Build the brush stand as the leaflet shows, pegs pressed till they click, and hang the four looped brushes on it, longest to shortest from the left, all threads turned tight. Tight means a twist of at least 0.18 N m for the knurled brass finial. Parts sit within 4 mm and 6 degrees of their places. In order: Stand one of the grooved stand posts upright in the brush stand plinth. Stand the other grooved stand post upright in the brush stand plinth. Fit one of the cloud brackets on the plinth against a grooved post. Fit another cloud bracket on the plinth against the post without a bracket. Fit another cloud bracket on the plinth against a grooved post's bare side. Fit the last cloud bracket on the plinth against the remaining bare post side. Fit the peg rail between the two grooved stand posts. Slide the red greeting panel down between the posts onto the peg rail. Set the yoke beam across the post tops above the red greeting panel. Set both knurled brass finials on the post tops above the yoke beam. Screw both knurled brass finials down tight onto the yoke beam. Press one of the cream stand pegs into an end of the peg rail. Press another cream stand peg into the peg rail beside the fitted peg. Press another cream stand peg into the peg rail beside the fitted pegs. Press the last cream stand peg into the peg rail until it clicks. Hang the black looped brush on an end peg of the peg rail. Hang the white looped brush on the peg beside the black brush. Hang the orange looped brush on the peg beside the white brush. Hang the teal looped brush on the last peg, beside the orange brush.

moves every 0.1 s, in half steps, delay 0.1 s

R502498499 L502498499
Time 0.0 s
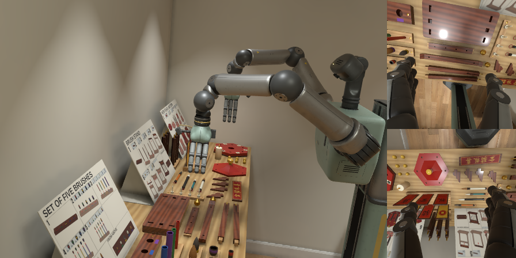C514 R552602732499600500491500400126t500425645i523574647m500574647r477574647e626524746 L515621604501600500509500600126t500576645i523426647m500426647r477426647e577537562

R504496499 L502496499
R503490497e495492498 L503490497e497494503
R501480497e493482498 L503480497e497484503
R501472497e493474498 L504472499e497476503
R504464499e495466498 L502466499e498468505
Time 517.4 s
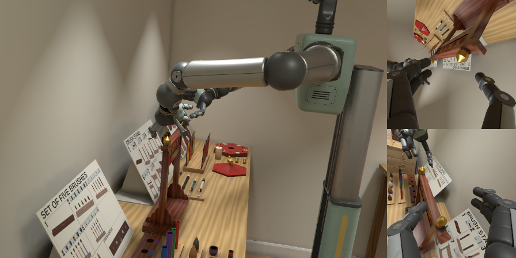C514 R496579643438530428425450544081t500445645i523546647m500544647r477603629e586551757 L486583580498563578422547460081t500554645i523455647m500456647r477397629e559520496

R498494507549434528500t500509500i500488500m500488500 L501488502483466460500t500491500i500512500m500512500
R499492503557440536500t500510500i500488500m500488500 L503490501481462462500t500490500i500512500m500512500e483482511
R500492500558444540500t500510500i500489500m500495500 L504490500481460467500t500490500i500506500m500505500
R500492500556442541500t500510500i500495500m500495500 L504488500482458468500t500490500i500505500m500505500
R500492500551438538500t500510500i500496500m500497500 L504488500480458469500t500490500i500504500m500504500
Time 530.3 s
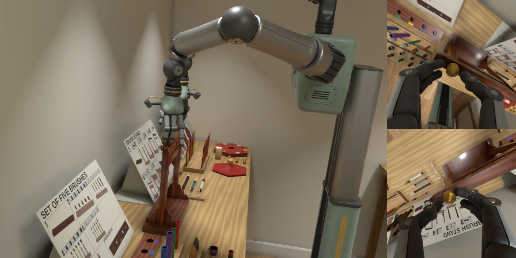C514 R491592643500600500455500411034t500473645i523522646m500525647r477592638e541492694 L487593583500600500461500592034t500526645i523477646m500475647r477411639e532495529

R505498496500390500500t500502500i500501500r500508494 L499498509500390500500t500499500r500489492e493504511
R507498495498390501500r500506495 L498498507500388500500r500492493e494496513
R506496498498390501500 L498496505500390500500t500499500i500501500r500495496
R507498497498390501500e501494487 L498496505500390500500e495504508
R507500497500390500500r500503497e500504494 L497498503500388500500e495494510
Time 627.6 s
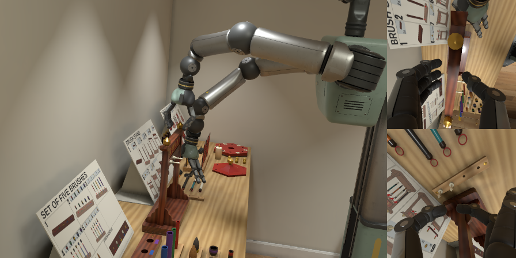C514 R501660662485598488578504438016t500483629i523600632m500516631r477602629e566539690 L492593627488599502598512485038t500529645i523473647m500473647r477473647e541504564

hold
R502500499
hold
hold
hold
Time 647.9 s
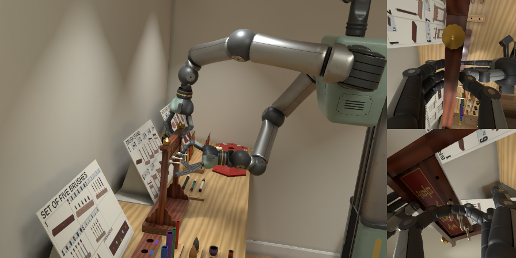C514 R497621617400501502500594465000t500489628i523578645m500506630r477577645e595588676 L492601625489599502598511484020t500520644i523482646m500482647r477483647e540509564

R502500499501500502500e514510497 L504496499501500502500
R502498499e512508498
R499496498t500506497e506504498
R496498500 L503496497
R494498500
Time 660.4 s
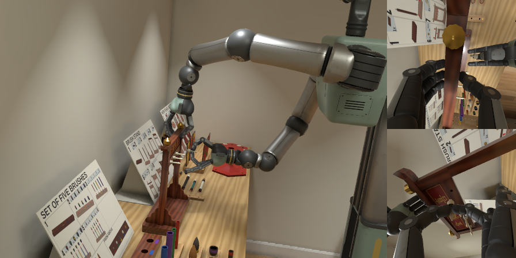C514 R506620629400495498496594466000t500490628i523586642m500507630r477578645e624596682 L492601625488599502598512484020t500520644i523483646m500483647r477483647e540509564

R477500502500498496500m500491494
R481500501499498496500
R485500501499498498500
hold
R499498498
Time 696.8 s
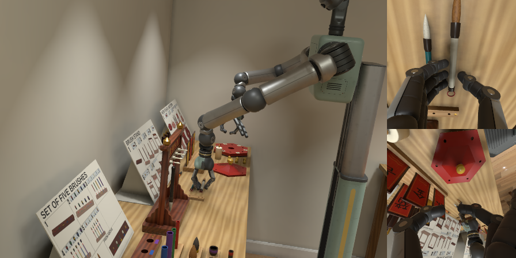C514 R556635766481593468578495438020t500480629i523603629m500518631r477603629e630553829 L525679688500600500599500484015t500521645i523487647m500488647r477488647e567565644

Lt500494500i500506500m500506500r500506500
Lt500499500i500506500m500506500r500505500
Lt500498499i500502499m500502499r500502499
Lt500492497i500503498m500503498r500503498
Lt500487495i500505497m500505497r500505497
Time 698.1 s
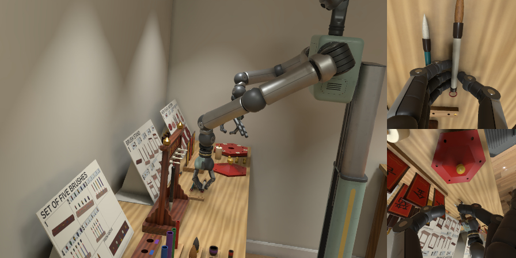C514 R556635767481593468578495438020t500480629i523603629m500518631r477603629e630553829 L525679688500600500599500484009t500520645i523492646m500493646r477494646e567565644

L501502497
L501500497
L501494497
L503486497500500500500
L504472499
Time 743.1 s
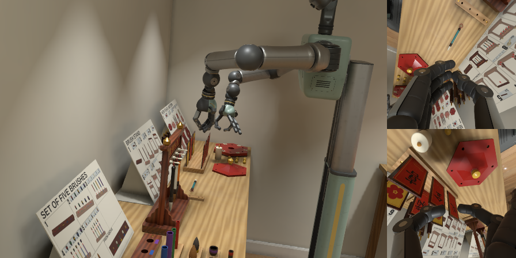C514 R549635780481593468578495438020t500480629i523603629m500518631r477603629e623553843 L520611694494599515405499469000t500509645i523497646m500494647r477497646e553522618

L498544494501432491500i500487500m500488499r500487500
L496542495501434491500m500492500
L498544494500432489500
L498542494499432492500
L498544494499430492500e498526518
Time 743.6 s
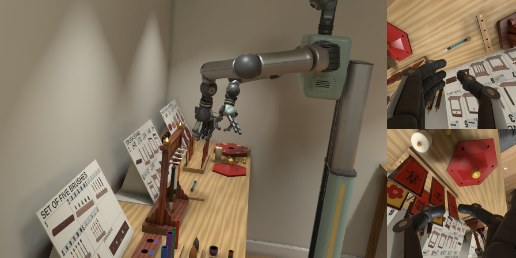C514 R549635780481593468578495438020t500480629i523603629m500518631r477603629e623553843 L518622693495599512440507420020t500520645i523481646m500482646r477481646e553531621

L496542495500432494500
L498542494500432494500
L500542494500434494500
L498544494500432494500
L496544495500432494500
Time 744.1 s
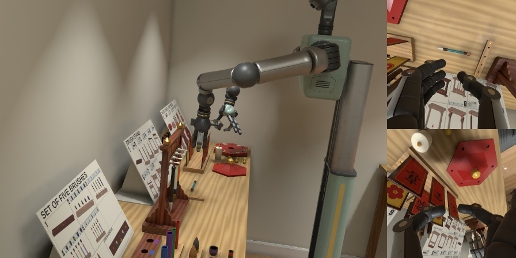C514 R549635780481593468578495438020t500480629i523603629m500518631r477603629e623553843 L517634692496600508500508400021t500520645i523481647m500481647r477481647e553539625

L496542495500432494500
L498542494499432496500
L500544494499430496500
L498544494499430496500
L496542495497432499500
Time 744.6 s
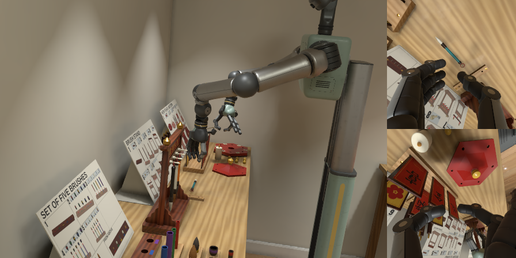C514 R549635780481593468578495438020t500480629i523603629m500518631r477603629e623553843 L516647691498600504561505421021t500520645i523481647m500481647r477481647e555549630

L498542494497434499500e504526528
L498544494497434499500
L498548494499436496500
L500558496499452498500
L500564496500472500500
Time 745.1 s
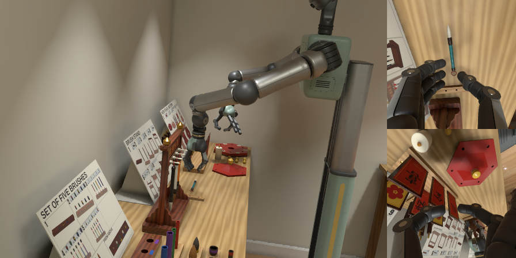C514 R549635780481593468578495438020t500480629i523603629m500518631r477603629e623553843 L514659689499600501596501472021t500520645i523481647m500481647r477481647e557557637

L501554497
L501538497
L504520499
L502504499
hold
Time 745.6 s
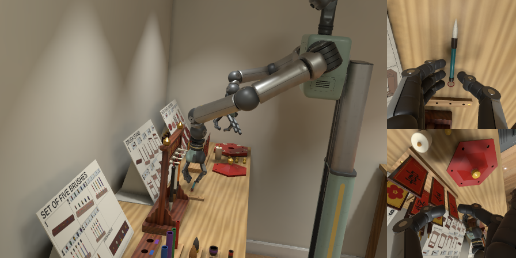C514 R549635780481593468578495438020t500480629i523603629m500518631r477603629e623553843 L514672689499600500599501484021t500520645i523481647m500481647r477481647e560564643

hold
L503512497498498501500
L503526497
L504532499500498500500
L502526499
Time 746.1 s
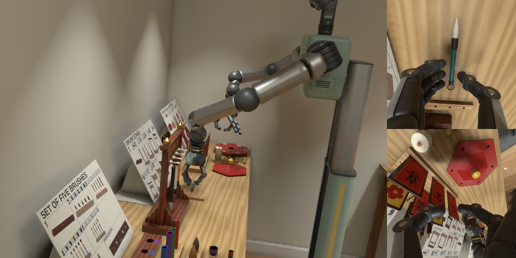C514 R549635780481593468578495438020t500480629i523603629m500518631r477603629e623553843 L514676689499600500599501485021t500520645i523481647m500481647r477481647e560565645

L503520497
L501510497
L503506497
L503508497
Lt500498500i500503500m500503500r500503500
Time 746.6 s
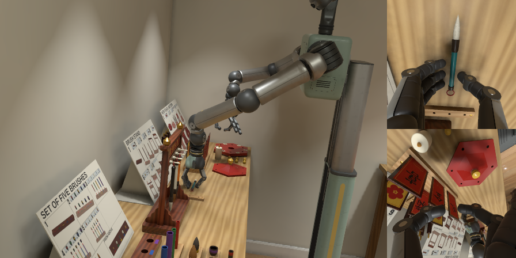C514 R549635780481593468578495438020t500480629i523603629m500518631r477603629e623553843 L514679689499600500599501485021t500520644i523481646m500481646r477481646e561567648

Lt500496500i500504500m500505500r500505500
hold
Li500505500m500505500r500505500
Li500504500m500505500r500505500
Lt500496500i500504500m500505500r500505500
Li500504500m500505500r500505500
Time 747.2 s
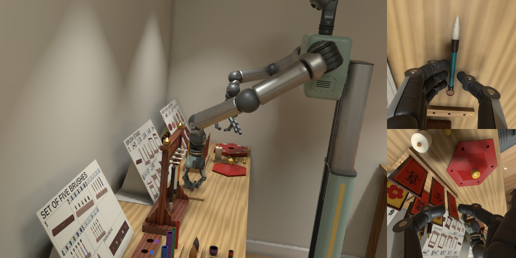C514 R549635780481593468578495438020t500480629i523603629m500518631r477603629e623553843 L514679689499600500599501485015t500519644i523486646m500487646r477487647e561567648

Li500504500m500505500r500505500
Lt500496500i500504500m500505500r500505500
Lt500498500i500505500m500505500r500505500
Lt500501500i500505500m500499500
Li500505500m500499500r500500499
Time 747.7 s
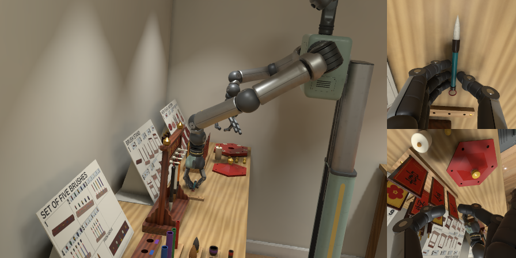C514 R549635780481593468578495438020t500480629i523603629m500518631r477603629e623553843 L514679689500600500599500485009t500519645i523491647m500492647r477493647e561567648

Lt500495498i500501499m500502499r500502499
Lt500489496i500502498m500506498r500504498
Lt500484495i500503498m500508497r500506498
Lt500486495i500504498m500506498
Lt500487496i500505498
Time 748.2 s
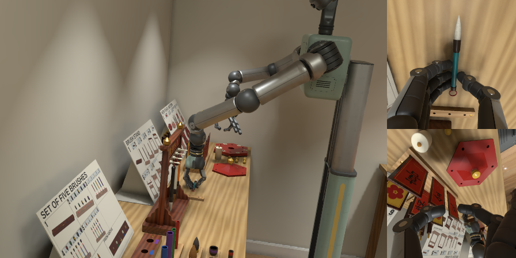C514 R549635780481593468578495438020t500480629i523603629m500518631r477603629e623553843 L514679689499600500599501485007t500518644i523492646m500493646r477494646e561567648

Lr500506498
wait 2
L503506497
L503504497
L503502497
L503500497
L503496497
L501488497
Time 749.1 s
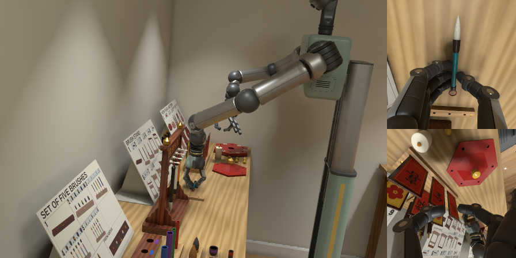C514 R549635780481593468578495438020t500480629i523603629m500518631r477603629e623553843 L514679689499600500599501485007t500518644i523492646m500493646r477494646e561567648

L501472497
L505458496499500503500t500491497i500506498m500507497r500506497
L515448484497510510500i500502500m500504499r500503499
L524444467494520519500t500496499i500502500m500505499e515494409
L524454463495520521500t500503503i500497503m500500501r500496503e521500415
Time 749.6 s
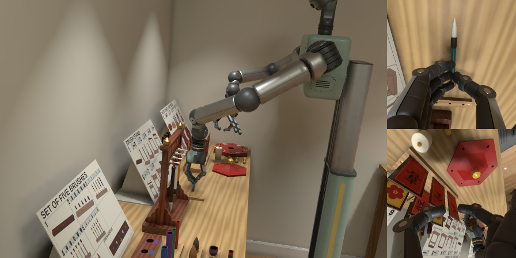C514 R549635780481593468578495438020t500480629i523603629m500518631r477603629e623553843 L515671688496600499598504482000t500510642i523498644m500496646r477500644e561564639

L514478480498512511500t500501503i500498502e513502461
Lt500500502
L501500502t500497501
Lt500496500r500499500
Lt500495500
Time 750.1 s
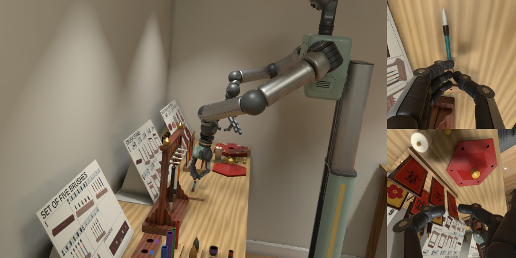C514 R549635780481593468578495438020t500480629i523603629m500518631r477603629e623553843 L518665683486599497595512473000t500511645i523496646m500495647r477497647e564564627

Lt500498499i500501500m500503499r500501499
Li500500501m500502499r500499500
Lt500511503i500484506m500490503r500482505
Lt500531507i500447506m500470506r500454507
Lt500555504i500416490m500447504r500421494
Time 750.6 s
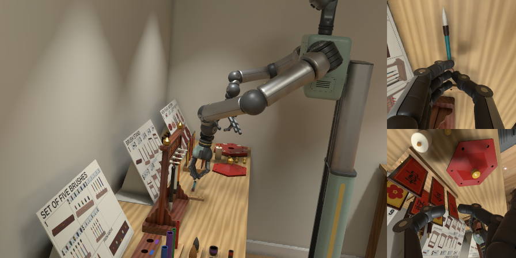C514 R549635780481593469578495438020t500480629i523603629m500518631r477603629e623553843 L518665683486599497595512473000t500510645i523494648m500493648r477494647e564564627

Lt500556498i500425483m500443497r500423484
Lt500543494m500459494r500447481
Lt500525493i500481489m500477493r500475486
Li500485489r500490493
Lt500505498i500491493m500495498r500490492
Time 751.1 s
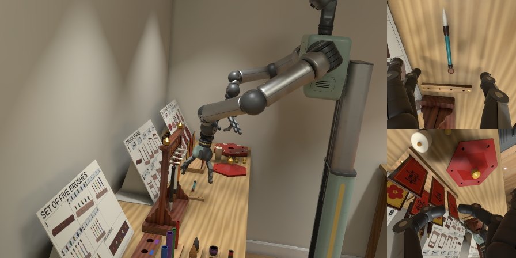C514 R549635780481593468578495438020t500480629i523603629m500518631r477603629e623553843 L518665683486599497595512473121t500570647i523408637m500431648r477407637e564564627

L500496500t500501499i500492494m500501499
L498492505500494496500t500496499m500505500
L496484512503490492500t500492500m500509500
L494478517504486488500t500490500m500510500
L493484520505482485500t500490500m500511500
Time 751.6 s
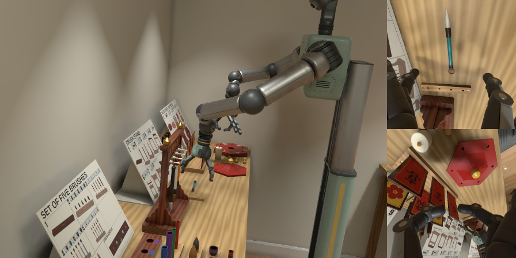C514 R549635780481593469578495438020t500480629i523603629m500518631r477603629e623553843 L517664685489599498597510476120t500570645i523397629m500432647r477398629e563564629

L493508522505484485500t500492500m500511500
L495532515503488490500t500493500m500511500
L498538507500492496500t500494500m500511500
L500534500t500494499m500511499
Lt500493499m500512494
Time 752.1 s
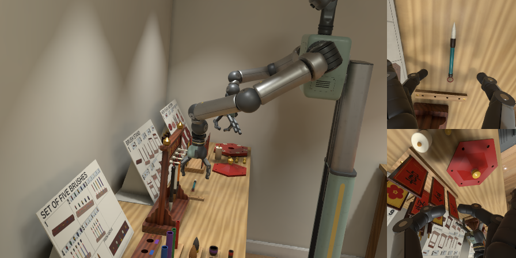C514 R549635780481593468578495438020t500480629i523603629m500518631r477603629e623553843 L515667690500600500599500489092t500558646i523397629m500448647r477397629e561565640

L503504497t500492499m500512490
Lt500492500m500511487
Lt500491497m500510489
Lt500491494m500510493
Lt500491491m500510497
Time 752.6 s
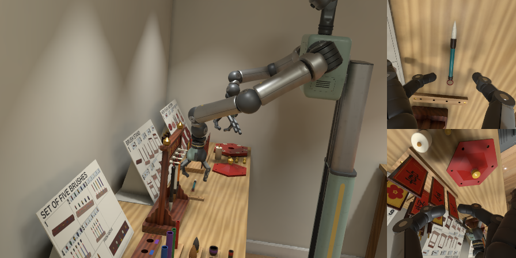C514 R549635780481593468578495438020t500480629i523603629m500518631r477603629e623553843 L515670689500600500599500489063t500548645i523397629m500467634r477397629e561566641

Lt500491489m500509499
Lt500490488
Lt500490492m500505500
Lt500492496
Lt500493499
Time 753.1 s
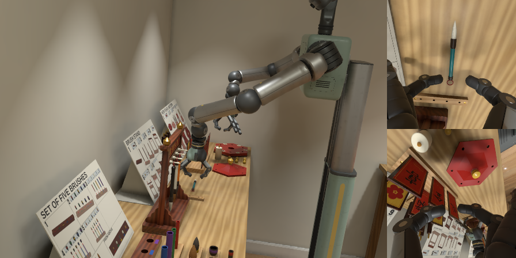C514 R549635780481593468578495438020t500480629i523603629m500518631r477603629e623553843 L515670689500600500599500489036t500532630i523397629m500478631r477397629e561566641

Lt500494500
L502498499t500493501
Lt500497499m500504498r500501500
Lt500499500m500500499r500500499
Lr500500499
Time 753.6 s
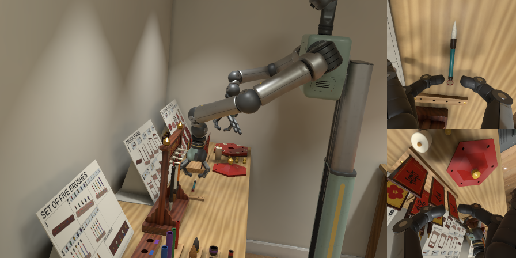C514 R549635780481593468578495438020t500480629i523603629m500518631r477603629e623553843 L515670689500600500599500489025t500524629i523397629m500481631r477398629e561566641

Lt500498500m500498501r500499499
hold
Lr500500501
Lr500500501
hold
hold
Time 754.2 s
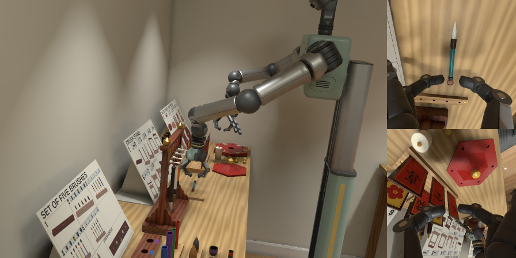C514 R549635780481593468578495438020t500480629i523603629m500518631r477603629e623553843 L515670689500600500599500489024t500522629i523397629m500480631r477397629e561566641

hold
Lr500499499
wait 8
L501516497
L500534496
L500540496502500499500
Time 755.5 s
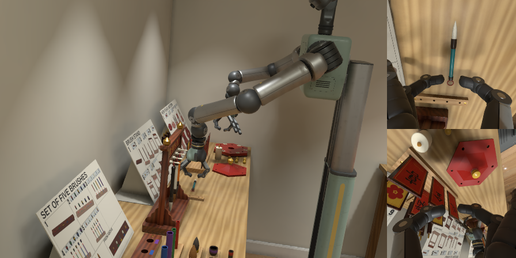C514 R549635780481593468578495438020t500480629i523603629m500518631r477603629e623553843 L515671689500600500599500489024t500522629i523397629m500480631r477399630e562566642

L501538497
L503538497500500500500
L504536499
L502522499
L502506499
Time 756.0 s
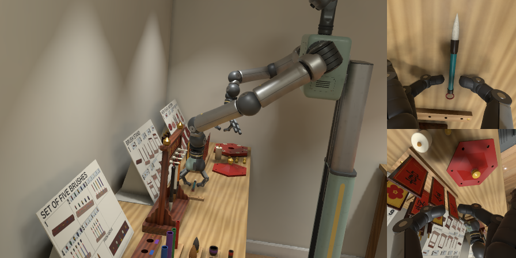C514 R549635780481593468578495438020t500480629i523603629m500518631r477603629e623553843 L515682689501600500599499489024t500522629i523397629m500480631r477399630e563570650

hold
hold
hold
hold
L503500497t500497500m500503500
Lt500495500m500505500
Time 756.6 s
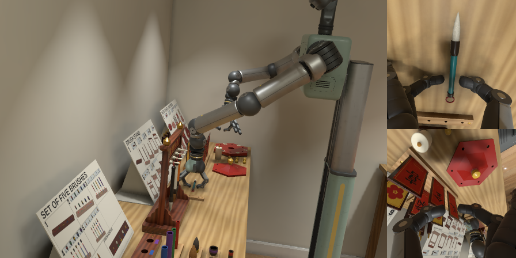C514 R549635780481593468578495438020t500480629i523603629m500518631r477603629e623553843 L515683689500600500599500489024t500522629i523397629m500480631r477399630e564570650

hold
Lt500496500m500505500
Lt500497500m500505500
L502500499t500497500m500505500
Lt500497500m500505500
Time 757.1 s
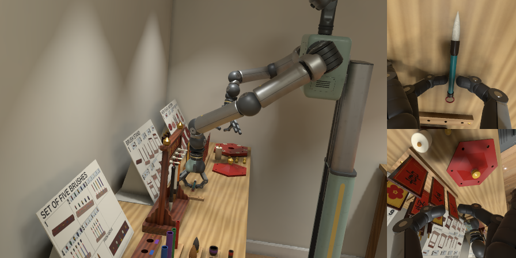C514 R549635780481593468578495438020t500480629i523603629m500518631r477603629e623553843 L515684689500600500599500489012t500517629i523397629m500487630r477398630e564570650

Lt500497500m500505500
Lt500500499m500502499r500499499
Lt500498498i500503503m500504497r500502502
Li500507506m500505497r500506505
Lt500496498i500508506m500506497r500509507
Li500507506
Li500506505m500505498
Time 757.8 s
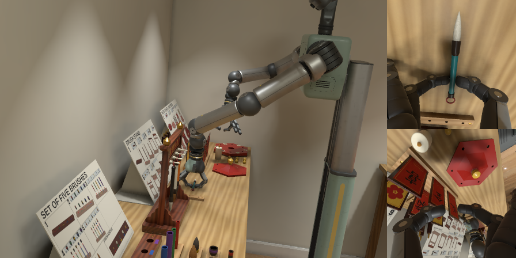C514 R549635780481593468578495438020t500480629i523603629m500518631r477603629e623553843 L514683689499600500599501489008t500516628i523401633m500490630r477401633e564570650

Li500506505r500506505
Li500507505r500506505
Li500509506
L507500495t500497499r500508506
L509498495
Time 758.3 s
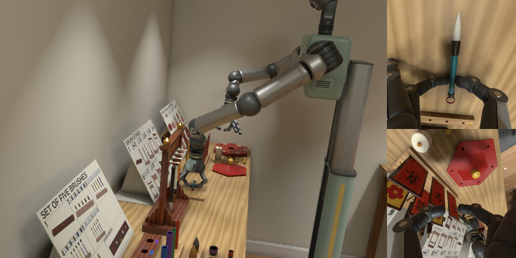C514 R549635780481593468578495438020t500480629i523603629m500518631r477603629e623553843 L514683689498600501599502490008t500515628i523404635m500490630r477404635e564570650

L509488495
L507474497t500496499i500507504m500506498
L503454490499506503500i500507504m500506497
L500430477496514512500i500507504r500502501
L498418456490524525500i500507504
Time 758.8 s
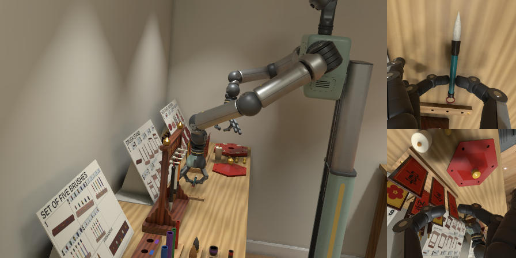C514 R549635780481593468578495438020t500480629i523603629m500518631r477603629e623553843 L515676688497600500599503486008t500515629i523413640m500490630r477410640e563569644

L497422441487532535500i500507504
L499424430485540540500i500506503r500502501
L498424426485544544500r500504502e524450384
L497422424482544548500e533444385
L500422425479542546500r500504502e540440391
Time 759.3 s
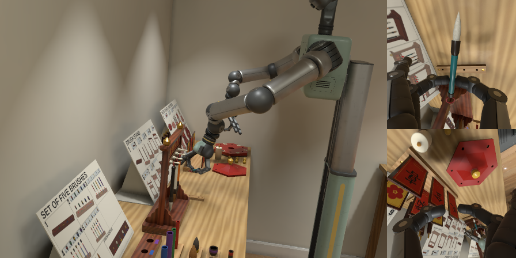C514 R549635780481593468578495438020t500480629i523603629m500518631r477603629e623553843 L513655671461592494582532452008t500515629i523422645m500490630r477414642e567559614

L500428432480538544500r500504502e542438407
L501438440478530538500e534442427
L501450451480522533500r500504502e520450456
L500458460481518529500e508454471
L498458460481518529500
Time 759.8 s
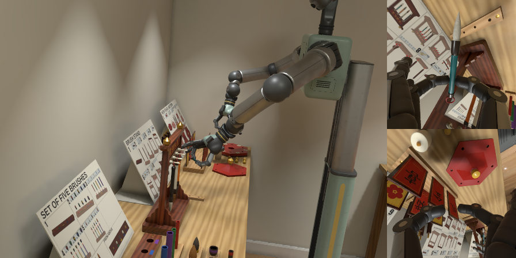C514 R549635780481593469578495438020t500480629i523603629m500518631r477603629e623553843 L512638655430571494551544426008t500515629i523422645m500490630r477419644e576544591

L498460462481516529500
L499460458479512529500
L500460461478512527500e478500521
L499458458475512531500e484516521
L498456456474514533500e497532514
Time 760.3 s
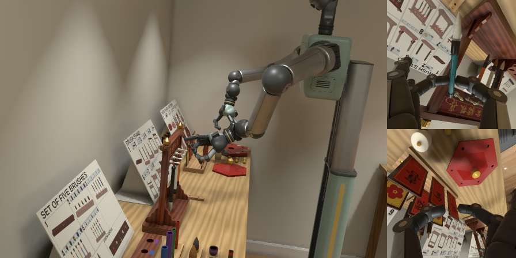C514 R549635780481593469578495438020t500480629i523603629m500518631r477603629e623553843 L511626645414551493530538412008t500515629i523422645m500490630r477420645e575536590

L497454452473514536500e513540501
L497456452471514537500e536548487
L498466456469514537500e562560472
L500474455467514538500e579564466
L501492463469512535500e576568480
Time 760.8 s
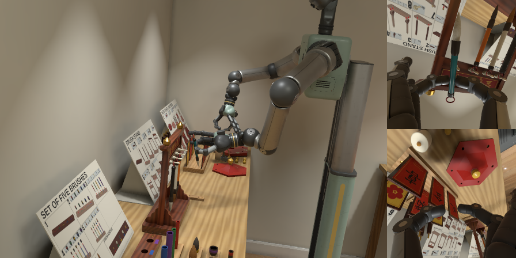C514 R549635780481593469578495438020t500480629i523603629m500518631r477603629e623553843 L510615633402521495509519402008t500515629i523422645m500490630r477420645e582546588

L501522480473508530500e558578506
L502544493478504521500e543578522
L502532499487500511500e524550519
L503510501495500504500
hold
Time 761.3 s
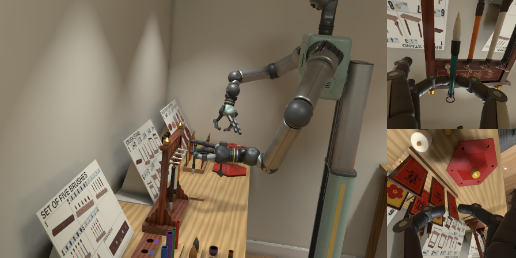C514 R549635780481593469578495438020t500480629i523603629m500518631r477603629e623553843 L510620629400501498502500400008t500515629i523422645m500490630r477420645e597564588

hold
L494510502499500498500
L486524503499500496500e507518508
L484532504e513528512
L488538502e515530516
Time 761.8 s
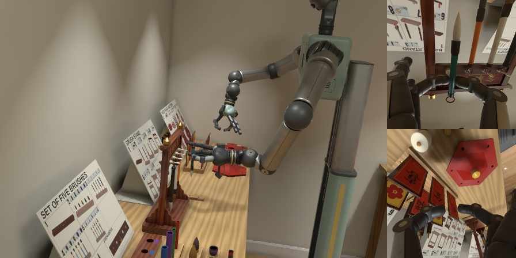C514 R549635780481593469578495438020t500480629i523603629m500518631r477603629e623553843 L508624629400502498502499400008t500515629i523422645m500490630r477420645e597565589

L488534502e512528519
L487528501e511524517
L486516503e504516511
L484504504
L482500503501500497500
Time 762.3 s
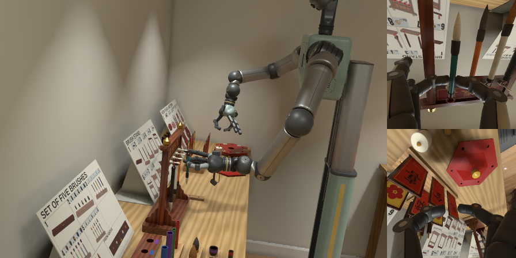C514 R549635780481593469578495438020t500480629i523603629m500518631r477603629e623553843 L503631630400503499501499400008t500515629i523422645m500490630r477420645e600573593

L480496503
L482498503
L484500504
L490502502
L498504501
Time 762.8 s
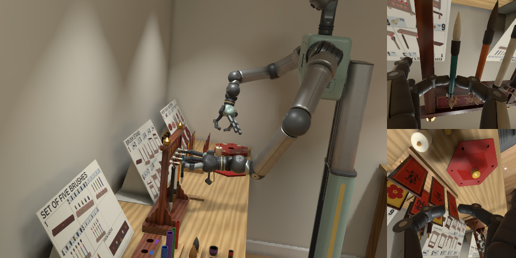C514 R549635780481593469578495438020t500480629i523603629m500518631r477603629e623553843 L498631631400504499501500400008t500515629i523422645m500490630r477420645e598573594

hold
hold
hold
Lt500498499m500503499
Lt500501500m500501500
Lm500499500
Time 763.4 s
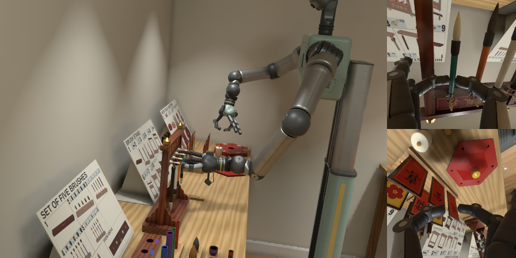C514 R549635780481593469578495438020t500480629i523603629m500518631r477603629e623553843 L498632631400504499501500400008t500515629i523422645m500489631r477420645e598573595

Lt500501500
Lt500501500m500499500
Lt500502500m500499500
Lt500506500i500498499m500494499r500498499
Li500487493m500493500r500488493
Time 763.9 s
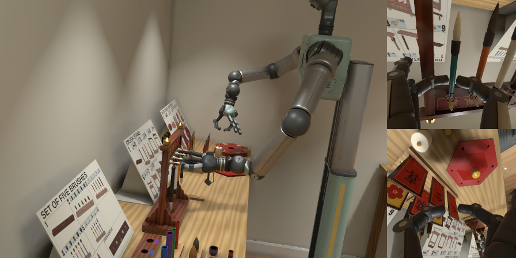C514 R549635780481593469578495438020t500480629i523603629m500518631r477603629e623553843 L498632631400504499501500400012t500517629i523422645m500488631r477420645e598573595

Lt500503500i500484491r500484490
Li500484490m500497500r500483489
Lt500499500i500487491r500487491
Li500490492r500492493
L506498500r500496496
